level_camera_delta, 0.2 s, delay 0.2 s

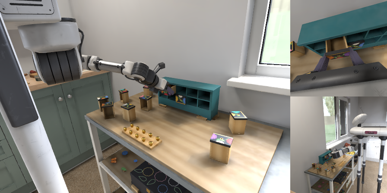R 90 294 810, 55 64 53, 69 0 -72, 59. Base. Camera 427, -3 36 93, 100 8 0

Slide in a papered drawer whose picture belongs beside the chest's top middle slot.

R511500511500500500515 B500500500
